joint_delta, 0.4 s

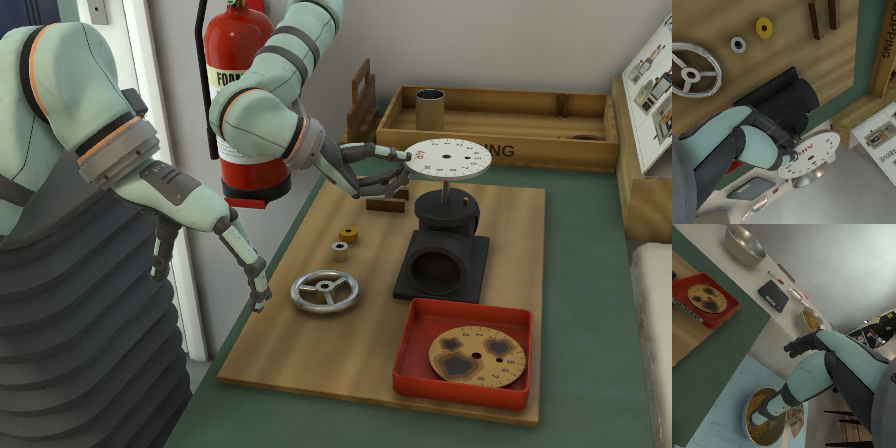R joints 31 32 -20 131 76 -139 96, 427 -178 236, 0 0 -100, 100 0 0, 81, tips 13 -10 103, 18 89 104, 3 90 105. L joints 65 43 -92 116 55 -128 -12, 478 200 177, 89 45 10, -10 -3 99, 0, tips 12 -33 104, 17 -45 104, 4 -46 104. Torso joints 313. Base. Camera 742 -618 599, -35 79 -51, 92 38 -5

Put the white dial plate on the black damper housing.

L486484481468463530497500t503472485i499516492m500507497
